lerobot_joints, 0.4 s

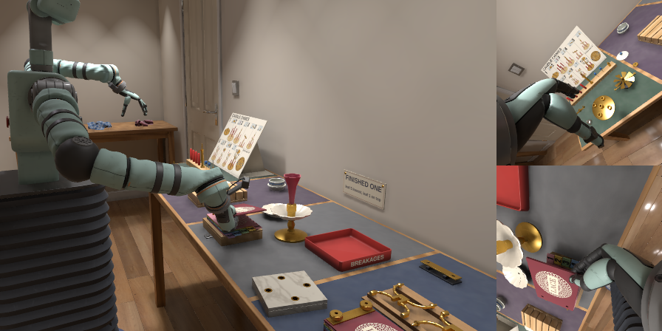R joints 0 71 -8 83 128 -62 121, 438 -468 901, 62 76 -21, -6 -22 -97, 0, tips 13 33 103, 18 43 105, 5 44 104. L joints -67 100 72 123 100 -60 51, 378 413 1105, 0 0 -100, -100 0 0, 81, tips 13 10 103, 18 -89 104, 3 -90 105. Torso joints 297. Base. Camera -23 -1409 1289, 46 86 -23, 88 -47 0
{"right_j1.pos": -0.3, "right_j2.pos": 71.4, "right_j3.pos": -8.4, "right_j4.pos": 83.1, "right_j5.pos": 128.4, "right_j6.pos": -62.2, "right_j7.pos": 121.0, "right_grip.pos": 0, "right_thumb_x.pos": 13.0, "right_thumb_y.pos": 33.4, "right_thumb_z.pos": 103.5, "right_index_x.pos": 18.0, "right_index_y.pos": 43.3, "right_index_z.pos": 105.4, "right_middle_x.pos": 4.8, "right_middle_y.pos": 44.2, "right_middle_z.pos": 104.4, "left_j1.pos": -67.1, "left_j2.pos": 99.9, "left_j3.pos": 71.8, "left_j4.pos": 123.0, "left_j5.pos": 99.8, "left_j6.pos": -60.5, "left_j7.pos": 50.8, "left_grip.pos": 100, "left_thumb_x.pos": 12.7, "left_thumb_y.pos": 10.4, "left_thumb_z.pos": 103.3, "left_index_x.pos": 17.8, "left_index_y.pos": -89.1, "left_index_z.pos": 104.3, "left_middle_x.pos": 3.4, "left_middle_y.pos": -89.5, "left_middle_z.pos": 105.2, "t1.pos": 296.6, "forward.pos": 0.0, "left.pos": 0.0, "turn_left.pos": 0.0}

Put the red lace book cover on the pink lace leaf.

{"right_j1.pos": -0.8, "right_j2.pos": 70.5, "right_j3.pos": -7.9, "right_j4.pos": 80.7, "right_j5.pos": 129.4, "right_j6.pos": -63.3, "right_j7.pos": 118.4, "right_grip.pos": 0, "right_thumb_x.pos": 18.1, "right_thumb_y.pos": 63.3, "right_thumb_z.pos": 86.5, "right_index_x.pos": 15.3, "right_index_y.pos": 21.4, "right_index_z.pos": 93.2, "right_middle_x.pos": 4.4, "right_middle_y.pos": 33.6, "right_middle_z.pos": 98.4, "left_j1.pos": -67.1, "left_j2.pos": 99.9, "left_j3.pos": 71.8, "left_j4.pos": 123.0, "left_j5.pos": 99.7, "left_j6.pos": -60.5, "left_j7.pos": 50.9, "left_grip.pos": 100, "left_thumb_x.pos": 12.7, "left_thumb_y.pos": 10.4, "left_thumb_z.pos": 103.3, "left_index_x.pos": 17.8, "left_index_y.pos": -89.1, "left_index_z.pos": 104.3, "left_middle_x.pos": 3.4, "left_middle_y.pos": -89.5, "left_middle_z.pos": 105.2, "t1.pos": 296.7, "forward.pos": 0.0, "left.pos": 0.1, "turn_left.pos": 0.0}
